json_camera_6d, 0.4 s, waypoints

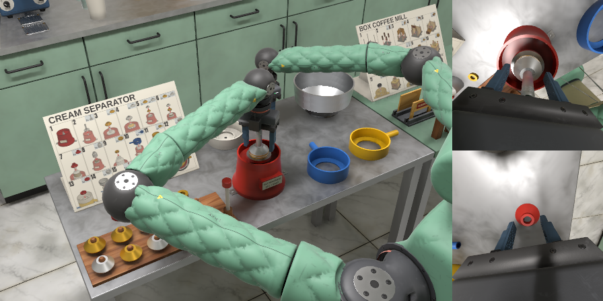R 150 -145 1838, 3 80 60, -52 -50 69, 50. L 100 -19 1504, 4 80 60, 92 21 -33, 70. Base. Camera 1046, -3 -80 -60
{"right": {"position": [0.150, -0.145, 1.838], "rotation": [-0.855, 0.335, -0.396, -0.518, -0.503, 0.692], "gripper": 0.050}, "left": {"position": [0.100, -0.019, 1.504], "rotation": [0.388, -0.566, 0.728, 0.921, 0.207, -0.330], "gripper": 0.070}, "base": [0.000, 0.000, 0.000]}

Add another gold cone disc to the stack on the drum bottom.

{"right": {"position": [0.150, -0.145, 1.838], "rotation": [-0.855, 0.338, -0.394, -0.518, -0.498, 0.696], "gripper": 0.050}, "left": {"position": [0.067, -0.062, 1.447], "rotation": [0.384, -0.568, 0.728, 0.923, 0.208, -0.325], "gripper": 0.070}, "base": [0.000, 0.000, 0.000]}
